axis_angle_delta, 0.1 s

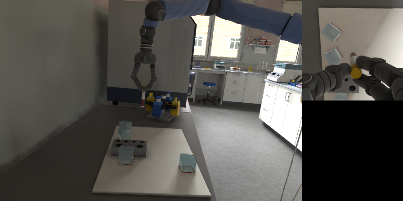R 909 -269 278, 1 0 -100, -100 7 -1, 4, tips 0 -14 177, 15 14 178, -15 12 179. Base. Camera 934 781 463, -6 -97 -24, -100 5 7

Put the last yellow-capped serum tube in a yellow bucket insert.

position: -3.5 -5.2 0.4; rotation: -0.08 1.00 0.03 0.5; gripper: 0.0; thumb: 0.0 0.5 -0.2; index: 0.0 -0.4 -0.1; middle: 0.0 -0.3 -0.1
base: 0.0 0.0 0.0
